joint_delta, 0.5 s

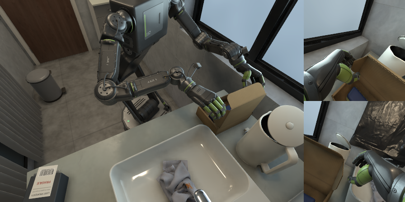R joints 51 49 -62 114 -4 -65 91, 597 -210 212, 63 10 -77, 76 -27 59, 43, tips 15 18 124, 21 76 125, 4 76 125, -13 77 121, -27 79 109. L joints 46 13 -39 83 10 -59 93, 677 40 177, 43 -63 -65, -82 -57 1, 39, tips 16 -26 123, 21 -82 125, 4 -76 125, -13 -78 121, -27 -81 109. Torso joints 448. Base. Camera 641 -669 742, -42 49 -77, 78 63 -2

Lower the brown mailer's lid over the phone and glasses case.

R614526466387810697315501t500500500i500500500m500500500r500500500l499500500 L505501502488505508495505t499508501i500506500m500500501r500501500l500501500 B500500500
